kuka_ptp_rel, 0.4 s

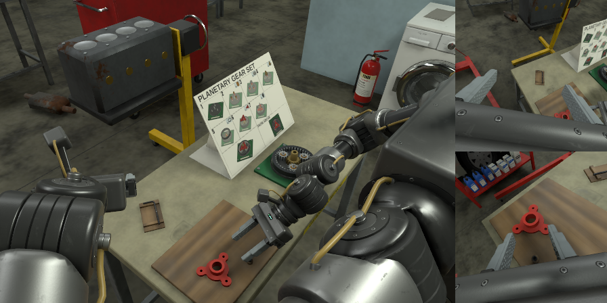R joints 43 16 -90 114 -16 -51 -120, 372 123 82, 34 71 -62, 90 -44 0, 55. L joints 51 87 -28 132 -55 -3 -77, 491 382 403, 72 -40 -56, -53 -84 -8, 110. Torso joints 823. Base. Camera 45 527 821, 53 -56 -64, -72 -69 1

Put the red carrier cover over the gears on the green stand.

R: PTP_REL {A1 0.02, A2 -2.42, A3 0.01, A4 -3.44, A5 0.31, A6 1.01, A7 -0.49}
L: PTP_REL {A1 0.12, A2 -0.13, A3 0.06, A4 0.06, A5 -0.23, A6 -0.05, A7 0.11}
